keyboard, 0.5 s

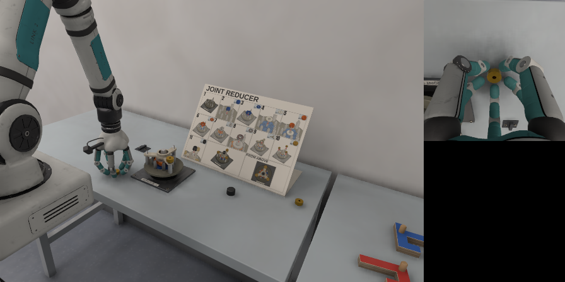R -299 545 869, 0 100 0, -12 0 99, 36, tips 0 -26 147, 25 -8 146, 15 21 146, -15 21 146, -25 -8 147. Base. Camera 565, 2 43 90, 100 -5 0

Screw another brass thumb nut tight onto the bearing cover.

> f3 x9 thumb 0 6 0 index -4 2 0 middle -2 -4 0 ring 2 -3 0 little 5 2 0
